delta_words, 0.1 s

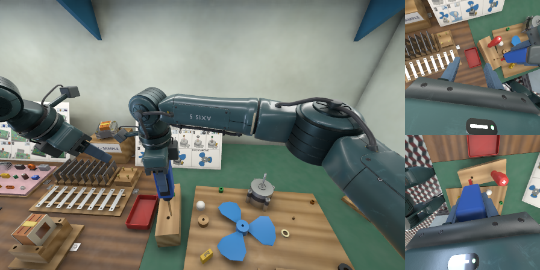R -100 342 314, 2 100 0, -8 1 100, 42. L -267 273 341, 28 86 43, 84 0 -55, 56. Base. Camera 585, 0 54 84, 100 0 0

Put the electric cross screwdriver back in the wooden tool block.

R left 9 down 8 near 1 tipaway 0 close 10 L right 0
